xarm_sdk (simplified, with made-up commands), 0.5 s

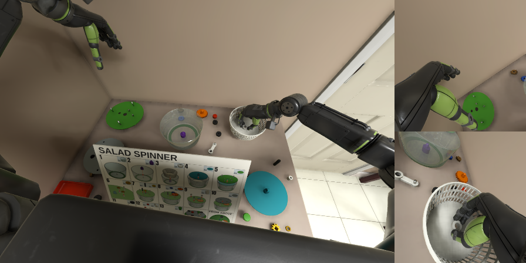R 516 -149 69, 1 1 -100, 52 85 1, 17, tips 15 29 124, 24 61 126, 6 61 125, -10 41 59, -22 40 54. L 501 353 365, 1 0 -100, -100 0 -1, 96, tips 15 12 123, 21 -106 124, 4 -106 125, -13 -107 122, -28 -104 102. Base. Head 9 56. Camera 94 11 609, 55 8 -83, 15 -99 0
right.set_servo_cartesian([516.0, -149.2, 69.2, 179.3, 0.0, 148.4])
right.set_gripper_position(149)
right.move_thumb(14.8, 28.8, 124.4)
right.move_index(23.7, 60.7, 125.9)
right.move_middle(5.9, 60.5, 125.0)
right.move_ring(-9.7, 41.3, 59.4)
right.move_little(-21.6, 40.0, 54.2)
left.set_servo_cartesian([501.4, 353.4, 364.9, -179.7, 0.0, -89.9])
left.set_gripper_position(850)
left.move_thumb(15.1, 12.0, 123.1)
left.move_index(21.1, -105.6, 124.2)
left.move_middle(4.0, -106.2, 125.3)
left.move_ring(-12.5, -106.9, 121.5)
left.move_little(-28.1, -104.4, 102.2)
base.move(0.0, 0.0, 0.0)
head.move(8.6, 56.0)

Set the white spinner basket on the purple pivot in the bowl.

right.set_servo_cartesian([504.2, -88.4, 142.0, 179.3, 0.0, 149.3])
right.set_gripper_position(15)
right.move_thumb(15.8, 37.1, 122.4)
right.move_index(22.7, 55.8, 123.8)
right.move_middle(5.9, 57.7, 124.0)
right.move_ring(-10.7, 42.9, 56.2)
right.move_little(-21.5, 41.5, 51.6)
left.set_servo_cartesian([501.5, 353.1, 364.9, -179.6, 0.0, -89.9])
base.move(-0.1, -0.1, 0.0)
